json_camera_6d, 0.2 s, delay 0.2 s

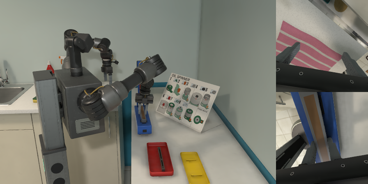R 29 130 1716, -11 94 34, 99 8 10, 29. L -227 -83 2030, 2 94 33, 41 29 -86, 110. Camera 1618, -2 -94 -33
{"right": {"position": [0.029, 0.130, 1.716], "rotation": [-0.067, -0.344, 0.937, 0.992, 0.076, 0.099], "gripper": 0.029}, "left": {"position": [-0.227, -0.083, 2.030], "rotation": [0.912, -0.151, 0.382, 0.411, 0.291, -0.864], "gripper": 0.110}}

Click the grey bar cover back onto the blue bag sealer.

{"right": {"position": [0.032, 0.133, 1.714], "rotation": [-0.070, -0.330, 0.941, 0.994, 0.051, 0.092], "gripper": 0.000}, "left": {"position": [-0.227, -0.083, 2.030], "rotation": [0.911, -0.151, 0.384, 0.412, 0.291, -0.864], "gripper": 0.110}}
